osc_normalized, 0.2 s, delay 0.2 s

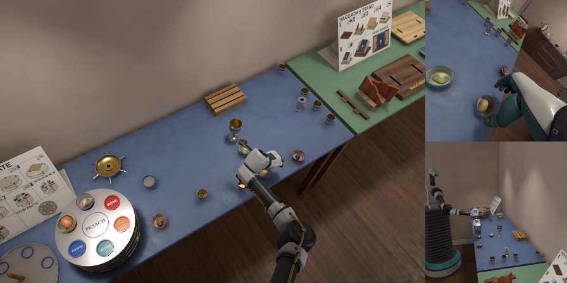R 293 -767 80, 0 0 -100, -26 -96 0, 72, tips 15 3 125, 21 90 125, 4 90 125, -13 91 121, -27 92 108. Base. Camera 121 -127 1268, 31 -43 -85, -79 -61 2

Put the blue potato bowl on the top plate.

[-0.002, 0.009, -0.106, 0.007, 0.013, -0.014, -0.50, 0.000, 0.000, 0.000, 0.000, 0.000, 0.000, 0.000, 0.000, 0.000, 0.000, 0.000, 0.000, 0.000, 0.000, 0.000, 0.000, 0.000, 0.000]
